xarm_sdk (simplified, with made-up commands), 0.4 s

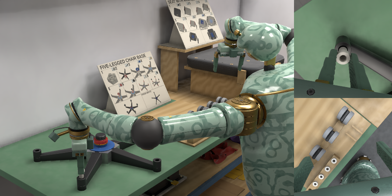R 477 -330 274, 18 -14 -97, -64 -77 0, 110. L 557 519 79, 1 -1 -100, 73 -68 1, 22. Base. Camera -402 1343 758, 60 -73 -32, -77 -63 0
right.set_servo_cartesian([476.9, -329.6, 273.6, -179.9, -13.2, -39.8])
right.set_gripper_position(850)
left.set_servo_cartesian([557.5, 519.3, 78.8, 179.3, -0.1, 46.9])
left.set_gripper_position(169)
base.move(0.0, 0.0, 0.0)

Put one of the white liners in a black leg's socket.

left.set_servo_cartesian([558.6, 519.9, 63.3, 179.3, -0.1, 46.9])
left.set_gripper_position(3)
base.move(0.0, -0.1, 0.0)
